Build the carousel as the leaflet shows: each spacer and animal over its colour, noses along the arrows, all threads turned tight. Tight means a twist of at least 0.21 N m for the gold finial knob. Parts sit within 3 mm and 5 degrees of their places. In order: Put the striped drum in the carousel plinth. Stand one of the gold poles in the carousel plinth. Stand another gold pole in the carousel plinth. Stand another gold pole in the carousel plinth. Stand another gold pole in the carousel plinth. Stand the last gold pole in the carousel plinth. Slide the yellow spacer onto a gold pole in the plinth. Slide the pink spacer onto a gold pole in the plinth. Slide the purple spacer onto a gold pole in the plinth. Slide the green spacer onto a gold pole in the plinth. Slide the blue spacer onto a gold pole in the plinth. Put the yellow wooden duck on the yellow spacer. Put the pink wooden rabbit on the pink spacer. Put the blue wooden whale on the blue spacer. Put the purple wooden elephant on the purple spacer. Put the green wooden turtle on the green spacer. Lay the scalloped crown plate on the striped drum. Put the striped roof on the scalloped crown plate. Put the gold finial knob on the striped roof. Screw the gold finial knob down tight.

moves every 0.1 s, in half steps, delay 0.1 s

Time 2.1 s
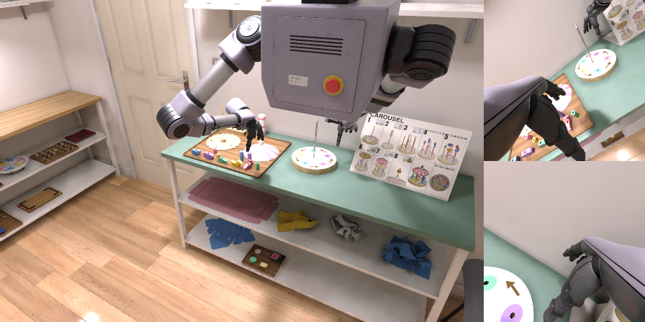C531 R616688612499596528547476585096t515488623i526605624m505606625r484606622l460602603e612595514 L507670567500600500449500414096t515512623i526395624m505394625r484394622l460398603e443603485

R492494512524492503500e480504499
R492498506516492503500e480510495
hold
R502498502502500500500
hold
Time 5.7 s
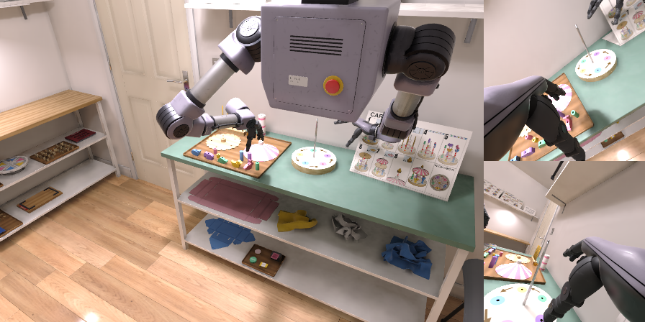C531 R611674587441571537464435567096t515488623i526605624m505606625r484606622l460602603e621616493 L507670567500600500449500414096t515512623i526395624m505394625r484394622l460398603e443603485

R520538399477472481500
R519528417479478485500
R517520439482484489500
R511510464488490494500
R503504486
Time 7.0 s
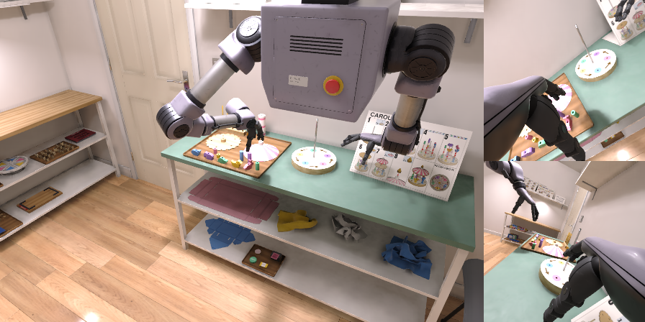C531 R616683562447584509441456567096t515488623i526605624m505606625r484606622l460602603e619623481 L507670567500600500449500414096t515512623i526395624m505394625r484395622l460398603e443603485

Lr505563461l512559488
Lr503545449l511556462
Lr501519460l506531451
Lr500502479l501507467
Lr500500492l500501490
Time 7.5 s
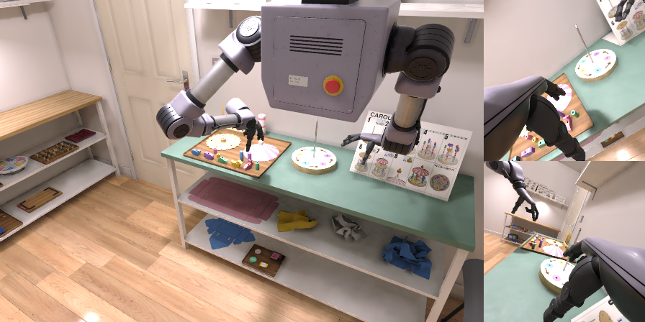C531 R616683562447584509441456567096t515488623i526605624m505606625r484606622l460602603e619623481 L507670567500600500449500414096t515512623i526395624m505394625r489460573l473463566e443603485

R502498498500502498500 Lt500499500i500501500m500501500r500500495l500500497
R510488488502510496500 L494500502500492498500t500496501i500504501m500505500
R519476475502518494500 L486500501498482498500t500492501i499508501m500508500
R532466453502530490500 L476504499496472496500t500490501i499510501m500510500
R544456440505540486500 L470510501498464494500t500489500i499511500m500511500
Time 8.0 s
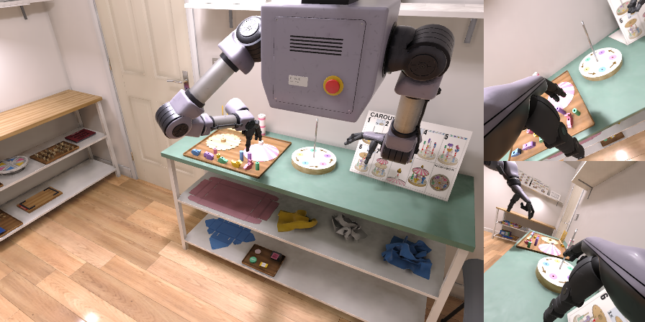C531 R620679559451586515446457573096t515488623i526605624m505606625r484606622l460602603e616627474 L505669567502600499457500410091t515506624i525401626m505400625r489460566l473463560e442602485

R551450424505546484500 L464516501498458492500t500489500i499510500m500511500
R557446418505550482500 L462520502498452492500t500489500i499510500m500511500
R559442418505554482500 L460522504498448492500t500494500i500504500m500505500
R561442416503554482500 L460522502500448492500t500495500i500504500m500505500
R562442414499556480500 L458522502502448492500t500497500i500500499m500501500
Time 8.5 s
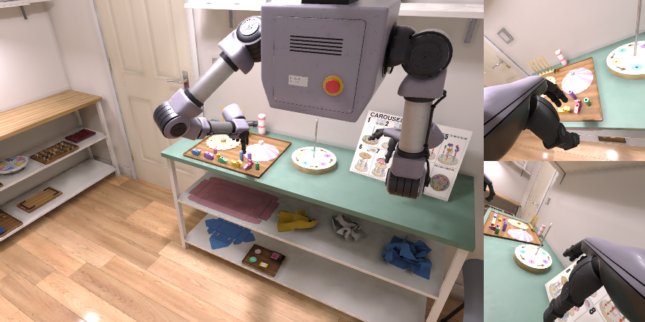C531 R636665539478591535478460589096t515488623i526605624m505606625r484606622l460602603e608634439 L495674568510599499499499400063t515492624i524415626m505414625r489460566l473463560e441601482

R559444418497554480500 L460522500502448492500t500490500i500504500m500505500r500500498l500500498
R561444420497554480500 L464518503502452492500t500499500i500501500m500502500r500500501l500500499
R563446421495554478500 L470514503502460494500i500501500m500501500r500500501l500500501
R559450426493550480500 L474508501502468496500r500500501l500500501
R553458434493544484500 L480502501502476496500
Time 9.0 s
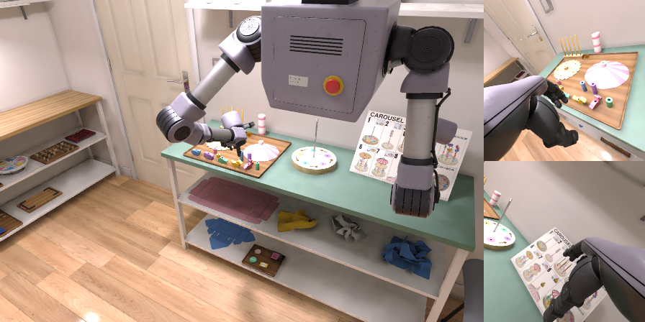C531 R654650516513593535518463591096t515488623i526605624m505606625r484606622l460602603e600629413 L485679568516598507541499409056t515488624i524417625m505417625r489460566l473463559e444603479

R544470448493536486500 L490500500502488498500
R534482461494526490500
R519492479496514494500
L502500500
hold
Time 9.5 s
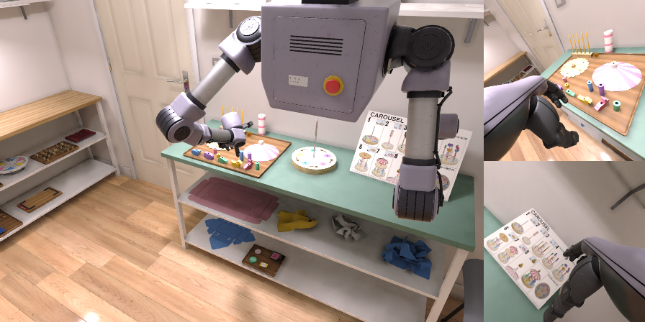C531 R663644505528592526536465586096t515488623i526605624m505606625r484606622l460602603e598626406 L483679568517598509548500412057t515489624i524417625m505417625r489460566l473463560e444603479

hold
hold
B500503496
B499509488
B498515479
B497522470
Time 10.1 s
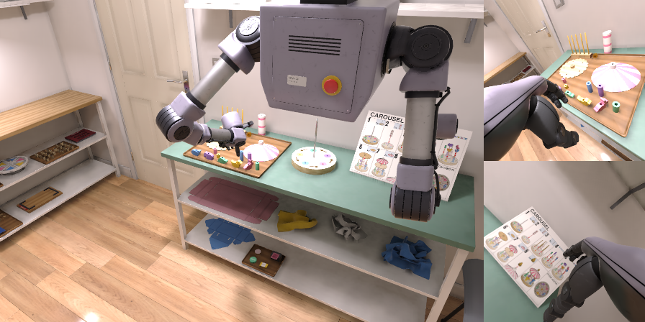C531 R663644504529592525537465586096t515488623i526605624m505606625r484606622l460602603e595626407 L484679570517598509547500412057t515489624i524417625m505417625r489460566l473463560e443603481

B497529461
B496535452
B496540445
B496545439
B496548434
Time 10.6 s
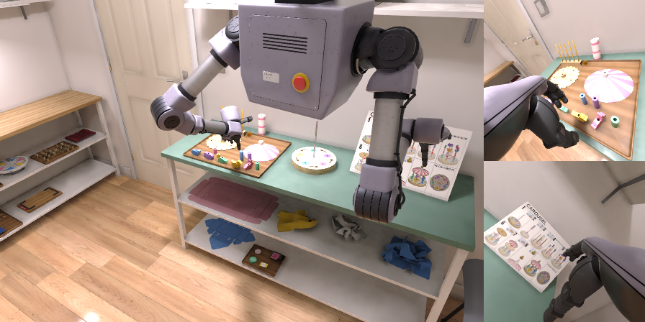C531 R653644493533592520550465579096t515488623i526605624m505606625r484606622l460602603e571626408 L487679586518598506533500405057t515489624i524417625m505417625r489460566l473463560e432603505

B496553427
B496556423
B496558420
B496558420
B496560418
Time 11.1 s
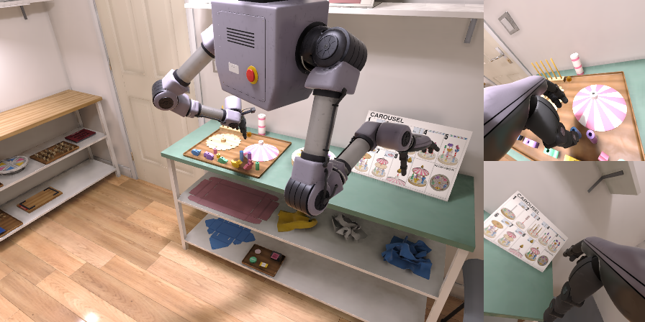C531 R632644479537592511570465562096t515488623i526605624m505606625r484606622l460602603e531626418 L497679614519598501506500400057t515489624i524417625m505417625r489460566l473463560e423603549

B496559419
B496557421
B496556422
B496553427
B496551431
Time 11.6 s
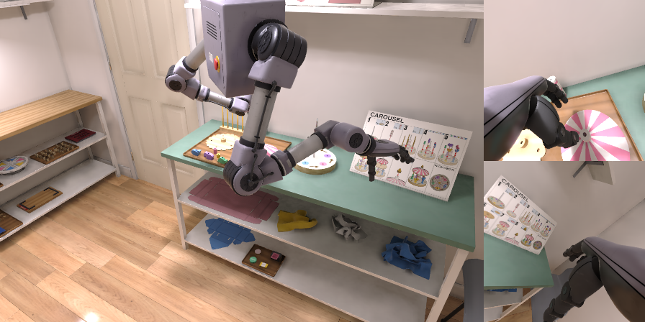C531 R606644470538592499585465538096t515488623i526605624m505606625r484606622l460602603e491626442 L518679639519598495475500403057t515489624i524417625m505417625r489460566l473463560e428603600

B496546436
B496541444
B496536450
B496531457
B497525465
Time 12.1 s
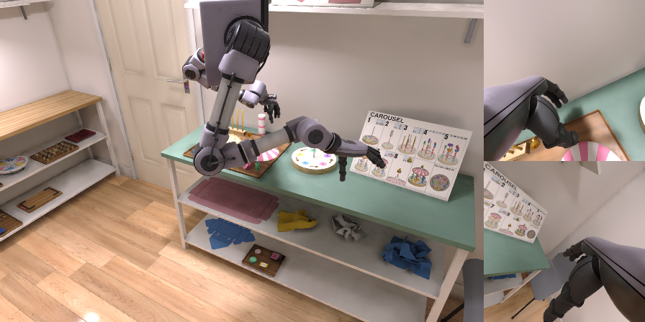C531 R585644469537592490592465518096t515488623i526605624m505606625r484606622l460602603e467626468 L538679653517598491454500411057t515489624i524417625m505417625r489460566l473463560e442603636

B498518475
B499511484
B499505493
hold
hold
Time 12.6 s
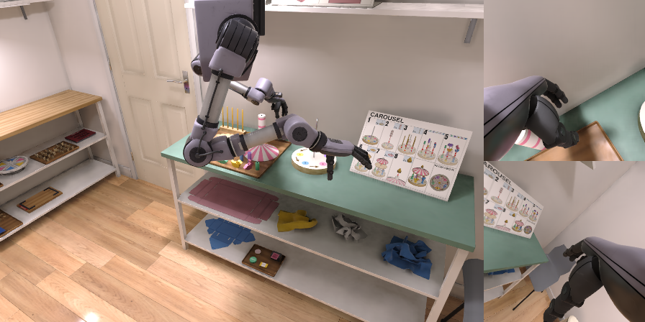C531 R578644469536592487593465510096t515488623i526605624m505606625r484606622l460602603e460626479 L547679657516598490446500416057t515489624i524417625m505417625r489460566l473463560e449603649

hold
hold
hold
L492496506500490498500
L481492515498480496500
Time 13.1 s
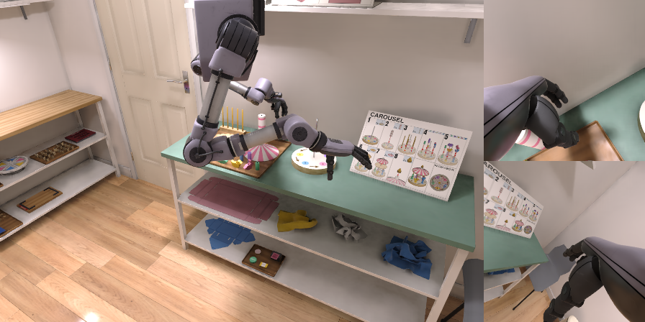C531 R578644469536592487593465510096t515488623i526605624m505606625r484606622l460602603e460626479 L546679657517598490447500415057t515489624i524417625m505417625r489460566l473463560e449603648

L471492523498470496500
L463494531498462494500
L454496536496454492500
L448498542498450492500
L446498542498448492500
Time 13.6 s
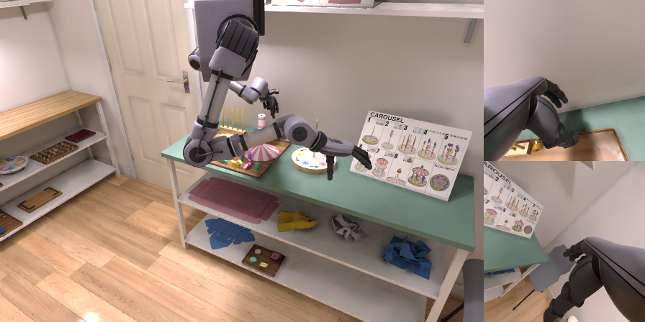C531 R578644469536592487593465510096t515488623i526605624m505606625r484606622l460602603e460626479 L537677665525597494479500402057t515489624i524417625m505417625r489460566l473463560e446597652

L446500540500448492500
L448502542502448492500
L448504542502446492500
L454504538502452492500
L463506533502460494500
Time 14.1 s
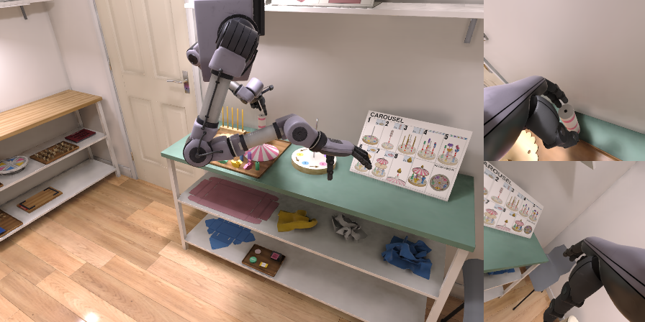C531 R578644469536592487593465510096t515488623i526605624m505606625r484606622l460602603e460626479 L523677677532594510528500404057t515489624i524417625m505417625r489460566l473463560e444592655

L473508525502468496500
L483508517502478496500
L492506510502488498500
L498502502500496500500
hold
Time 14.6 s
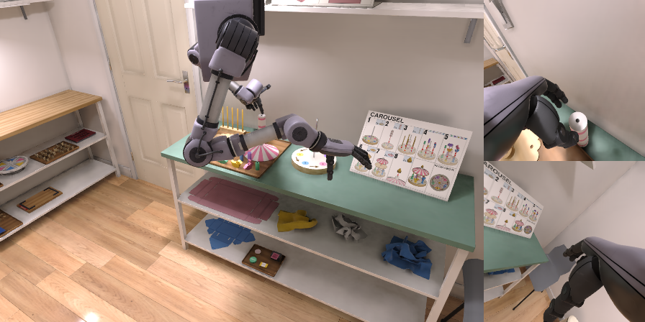C531 R578644469536592487593465510096t515488623i526605624m505606625r484606622l460602603e460626479 L517679682533593518548500412057t515489624i524417625m505417625r489460566l473463560e445592656

L500500500
L500504500
L506518502
L512532504
L514542507
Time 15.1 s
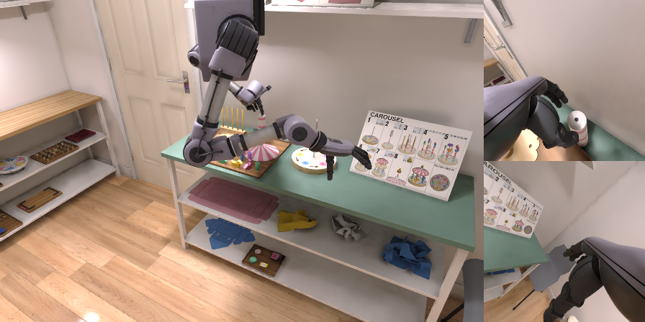C531 R578644469536592487593465510096t515488623i526605624m505606625r484606622l460602603e460626479 L518681683533593518548500412057t515489624i524417625m505417625r489460566l473463560e445594654

L512542506
L512536506
L510526504t500498500i500502500m500502500
Lt500494500i499505500m500505500
L500504500
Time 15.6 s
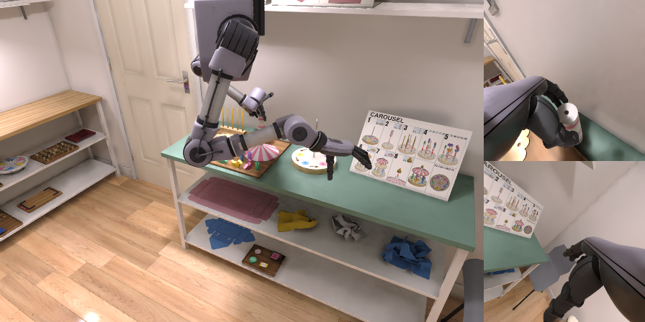C531 R578644469536592487593465510096t515488623i526605624m505606625r484606622l460602603e460626479 L521691684533593518548500412056t515489624i524418625m505418625r489460566l473463560e449603648

Lt500495500i500505500m500505500
L500500500t500496500i500505500m500505500
Lt500496500i500505500m500505500
Li500505500m500505500
Lt500496500i500505500m500505500
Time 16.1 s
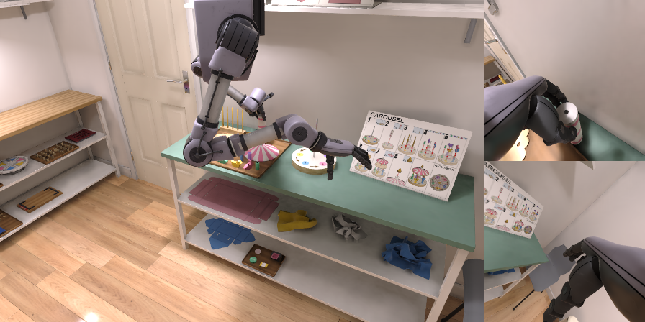C531 R578644469536592487593465510096t515488623i526605624m505606625r484606622l460602603e460626479 L521691684533593518548500412040t515481624i523426625m505426625r489460566l473463560e449604647

Lt500496500i500504500m500505500
Lt500496500i500505500m500505500
Li500501499m500502499
Lt501489498i500505499m500504498r500500498l500500498
Lt501481495i499508498m500507497r500500497
Lt501480495i499509498m500508497l500500497
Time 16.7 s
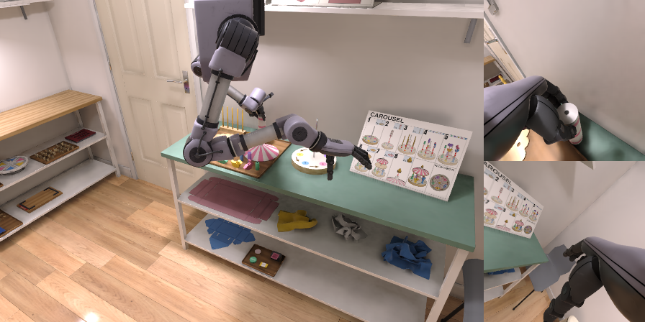C531 R578644469536592487593465510096t515488623i526605624m505606625r484606622l460602603e460626479 L521691684533593518548500412034t515479624i523429625m505430625r489460565l473462559e449604647

L502496500t501480495i499511498m500510497r500500497
L504480498498500502500t502481495r500500497l500500498
L508462494496502504500l500500498
L527448483490510510500i499511497r500500497l500500498
L547442468481520517500
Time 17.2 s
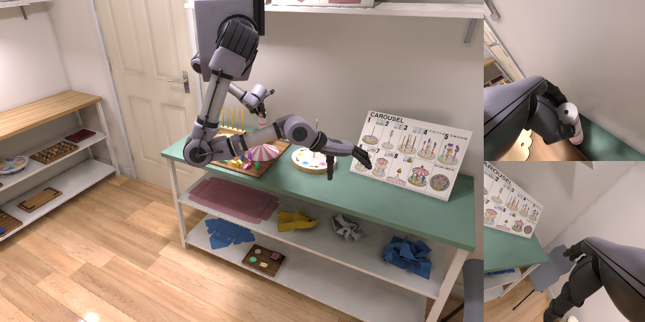C531 R578644469536592487593465510096t515488623i526605624m505606625r484606622l460602603e460626479 L522685683531594515547499412032t514477624i523429625m505431625r489460561l473462555e449601651

L566436451473530523500r500499497l500499498
L577438439469536523500
L581438431467542521500
L579442431467546519500t503481495r500499498l500499498
L579442431467548515500
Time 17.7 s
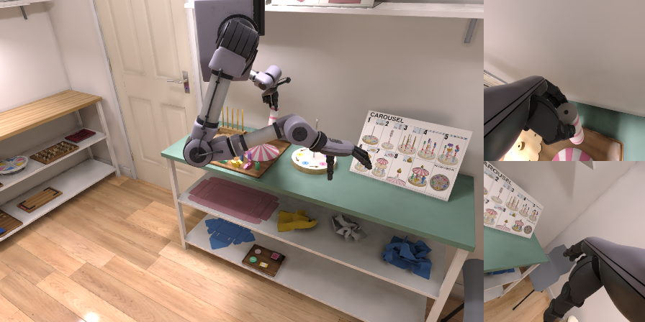C531 R578644469536592487593465510096t515488623i526605624m505606625r484606622l460602603e460626479 L540669667513598483519481404032t514477624i523430625m505431625r488459558l473462553e462591669

L577444429468550511500
L573446429470552507500
L571448431470554505500e567478521
L567452433472554501500e527544487
L563452434474554497500e515584469
